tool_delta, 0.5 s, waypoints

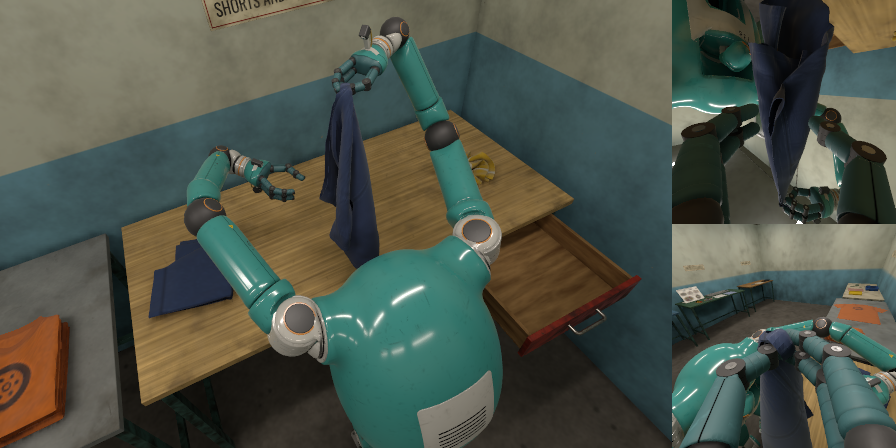R -17 424 790, -56 18 -81, -82 1 57, 0, tips 0 -2 143, 12 7 147, -12 2 146. L -176 714 816, 92 23 -33, 34 0 94, 55, tips 0 37 146, 12 -36 147, -12 -35 147. Base. Camera 1871, -6 73 68, 100 8 0

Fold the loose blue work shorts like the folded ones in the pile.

R499493513516500497500t500518489i500480490m500483491 L506483505508498502501t500500500i500500500m500500500 B500500500
